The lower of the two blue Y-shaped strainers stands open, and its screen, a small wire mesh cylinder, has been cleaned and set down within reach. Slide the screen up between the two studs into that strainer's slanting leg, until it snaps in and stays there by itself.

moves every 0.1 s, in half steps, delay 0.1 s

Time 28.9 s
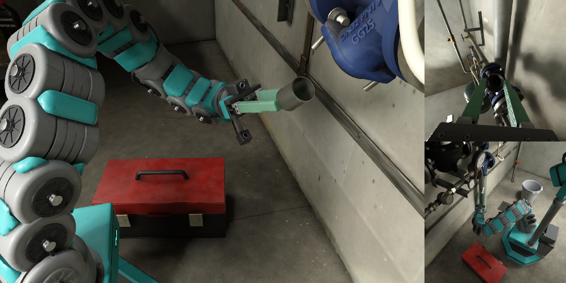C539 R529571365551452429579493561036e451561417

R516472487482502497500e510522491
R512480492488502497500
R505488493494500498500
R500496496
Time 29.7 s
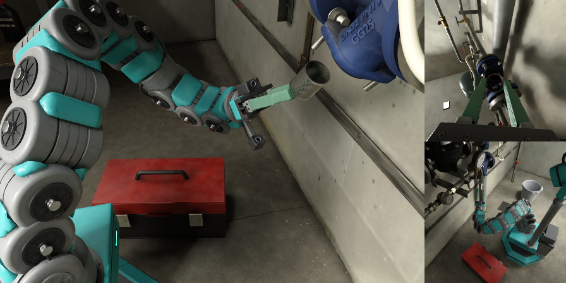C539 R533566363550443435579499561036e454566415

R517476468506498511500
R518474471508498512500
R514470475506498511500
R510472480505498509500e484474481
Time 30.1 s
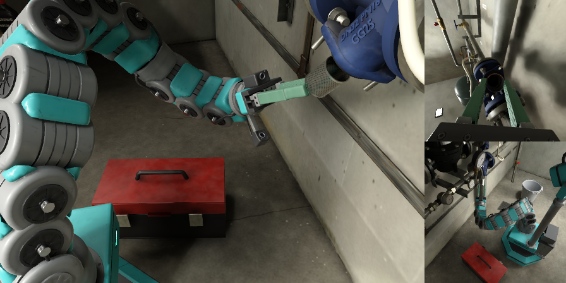C539 R537560356554450433579502562036e453558410

R508478486
R506484490
R502490494
R499494497
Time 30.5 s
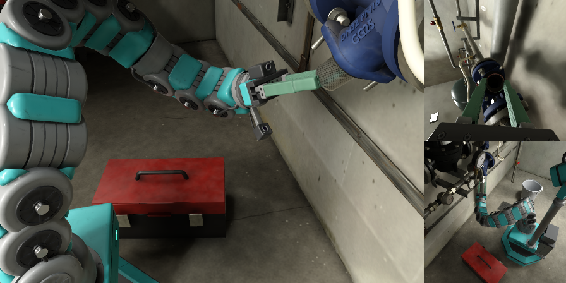C539 R539556353556452432578504562036e451554407

hold
R498498499500500500500
R499498497
R500494496
R500492496500502500500
R501492496
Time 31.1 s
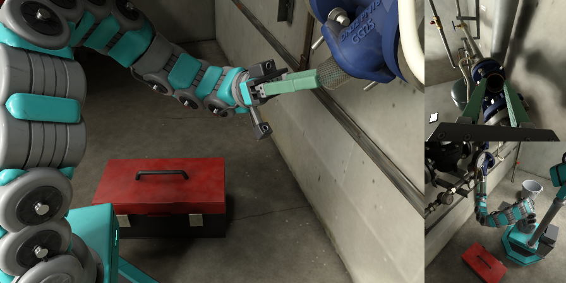C539 R539556353556452432578504562036e451553407

R501492496
R497494497
R494494500
R496494499499500497500
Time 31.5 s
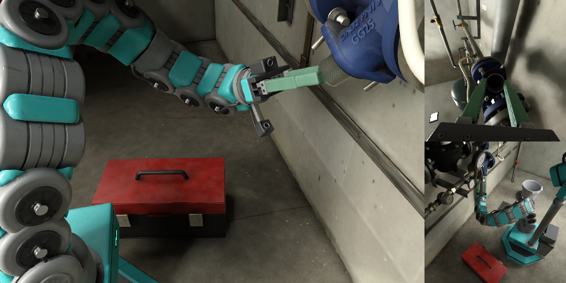C539 R539554353556452432579504562036e451552406

R500496496496502494500
R502496494495504491500
R502494494495502491500
hold
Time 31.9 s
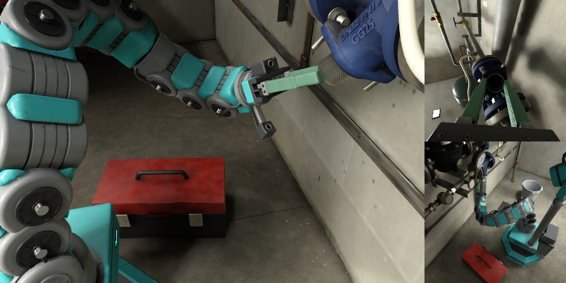C539 R539554352553449432580503560036e454554407

R499496497
hold
R499498497
R499498497499502497500
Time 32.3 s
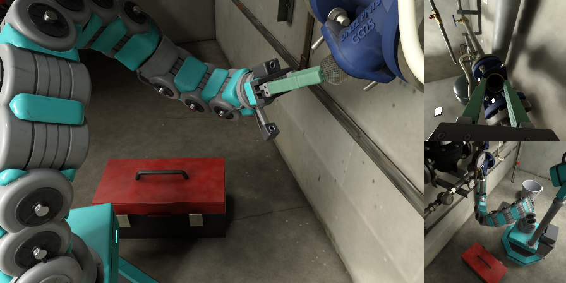C539 R540553352553447433579502561036e454555407

R501496496496502494500
R503494493496502490500
R504492491496502490500
R504488491494502493500
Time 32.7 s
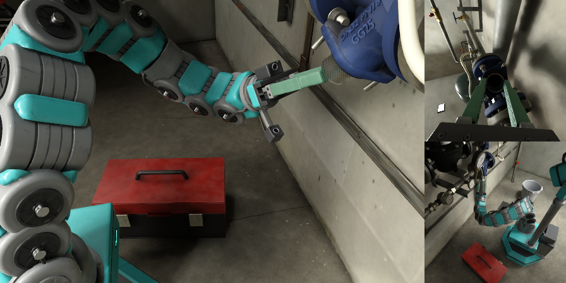C539 R540553352549443434580500560036e457557407

R506484490
R507480488500500496500
R505480487
R504482489
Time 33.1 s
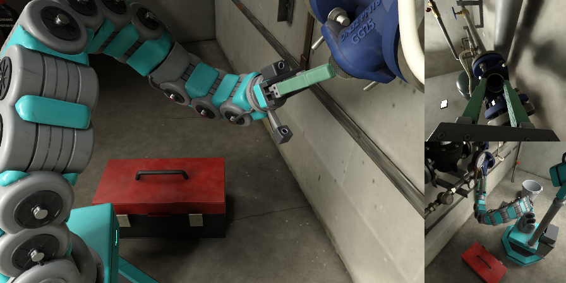C539 R542550349547440435581499559036e460558406

R504484491
R503488493
R502490494
hold
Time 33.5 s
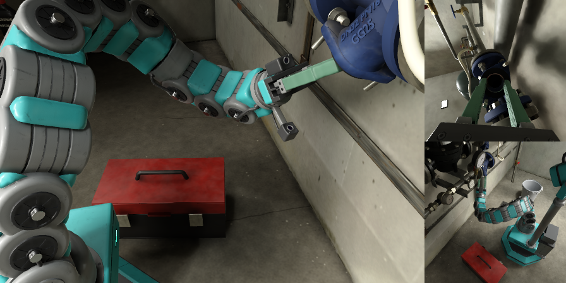C539 R543547348547440435580499559036e461556404

R500492494
hold
hold
R500494496
R499496497500500500512
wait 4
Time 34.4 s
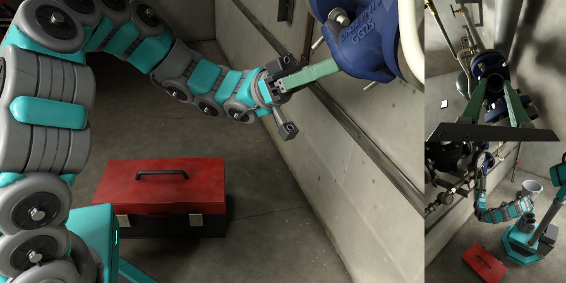C539 R543547348547440435581499559037e461556404

hold
R497502501
R493514508
R485528516e493526519
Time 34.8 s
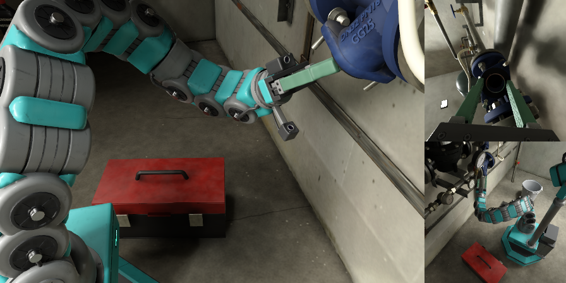C539 R543547348547440435581499559048e461556404

R479544526
R474556537
R471560540
R470554538
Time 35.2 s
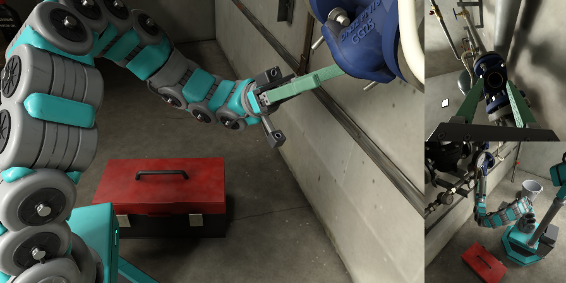C539 R539557354547440436580499560048e459563409

R474546533
R481536527
R484524517e495524517
R489516511
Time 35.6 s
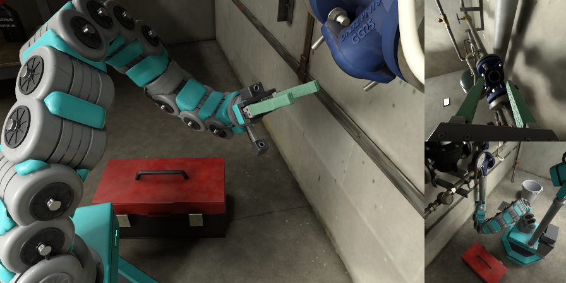C539 R533567362547440435580499560048e456569415

R495508507
R497502501
hold
hold
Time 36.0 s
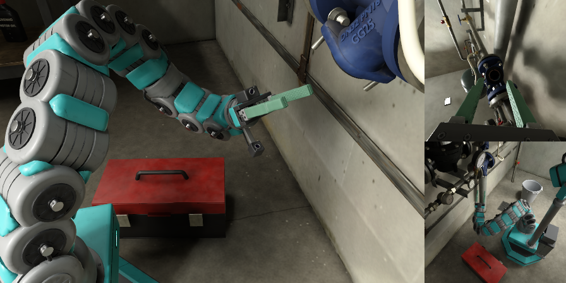C539 R532570364547440435580499559048e456571416

hold
hold
hold
hold
